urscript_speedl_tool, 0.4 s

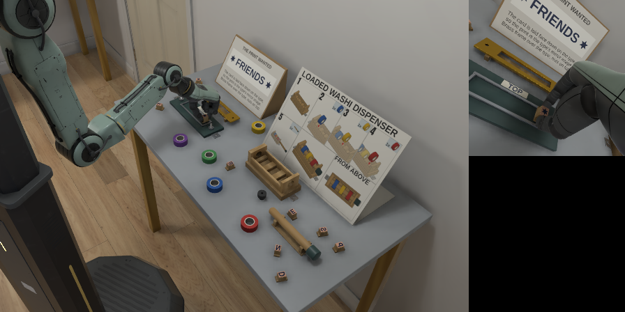R -96 949 1207, 2 100 2, 86 -3 51, 5, tips 20 40 148, 21 74 151, 8 54 76, -13 51 67. Base. Camera 996, 1 69 73, 100 -1 0

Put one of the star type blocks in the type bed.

speedl(in_tool([-0.004, 0.001, 0.018, 0.00, 0.00, -0.02]), a=5)
rq_move(255)
set_thumb([0.000, 0.000, 0.000])
set_index([0.000, 0.000, 0.000])
set_middle([0.000, 0.000, 0.000])
set_ring([0.000, 0.000, 0.000])
set_base([0.000, 0.000, 0.000])
